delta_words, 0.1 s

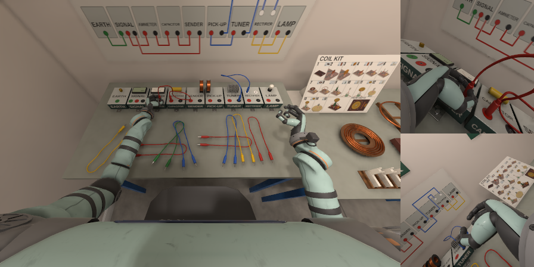R 297 379 328, -64 0 77, 77 0 64, 11, tips 14 23 91, 14 57 91, 5 36 62. L -209 525 526, 68 27 68, 71 1 -71, 0, tips 19 -30 89, 16 -46 91, 5 -38 53. Base. Head 0 55. Camera 578, 0 86 50, 100 0 0

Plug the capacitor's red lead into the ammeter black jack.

R away 1 tipaway 0 open 1t500500499i500500500m500500500 L down 10 near 1 tipnear 1t499481489i504519486m500500500 B500500500 E500499
